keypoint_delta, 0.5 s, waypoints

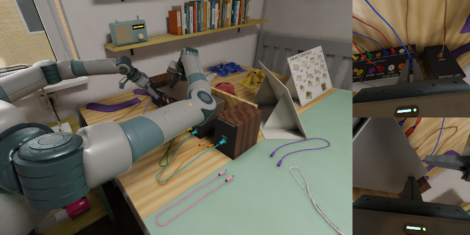R -54 416 1023, -39 75 54, -87 -49 5, 1. L -150 466 996, 46 82 33, -58 0 81, 10. Base. Camera 595, -3 53 85, 100 7 0

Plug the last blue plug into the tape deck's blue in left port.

R498520503505506494495501495 L512501510506500493494500509 B500500500
